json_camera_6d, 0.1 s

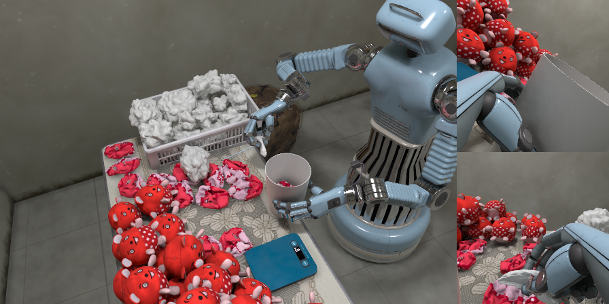R 116 -33 1235, 14 98 15, -97 16 -16, 8, tips 16 78 125, 25 102 127, 6 102 126, -9 62 65, -21 61 56. L 205 132 1133, -56 -28 78, 78 -50 38, 108, tips 16 -26 127, 25 -156 127, 6 -154 127, -11 -150 123, -27 -153 106. Camera 1711, -9 -70 -71
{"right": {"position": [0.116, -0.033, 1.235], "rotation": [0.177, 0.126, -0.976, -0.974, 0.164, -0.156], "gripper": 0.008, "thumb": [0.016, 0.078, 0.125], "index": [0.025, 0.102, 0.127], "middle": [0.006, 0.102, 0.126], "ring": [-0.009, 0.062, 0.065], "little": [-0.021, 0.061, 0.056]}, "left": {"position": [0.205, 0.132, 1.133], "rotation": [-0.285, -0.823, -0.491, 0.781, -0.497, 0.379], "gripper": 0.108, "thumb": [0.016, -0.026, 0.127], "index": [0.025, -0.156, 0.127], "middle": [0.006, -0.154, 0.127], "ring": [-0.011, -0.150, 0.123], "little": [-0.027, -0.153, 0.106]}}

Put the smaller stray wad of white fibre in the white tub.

{"right": {"position": [0.120, -0.050, 1.189], "rotation": [0.245, 0.186, -0.951, -0.951, 0.237, -0.199], "gripper": 0.008, "thumb": [0.016, 0.077, 0.126], "index": [0.025, 0.102, 0.127], "middle": [0.006, 0.102, 0.127], "ring": [-0.010, 0.063, 0.064], "little": [-0.020, 0.061, 0.055]}, "left": {"position": [0.205, 0.132, 1.132], "rotation": [-0.285, -0.822, -0.492, 0.781, -0.497, 0.378], "gripper": 0.099, "thumb": [0.017, -0.031, 0.128], "index": [0.025, -0.152, 0.128], "middle": [0.007, -0.152, 0.128], "ring": [-0.011, -0.149, 0.123], "little": [-0.027, -0.153, 0.106]}}
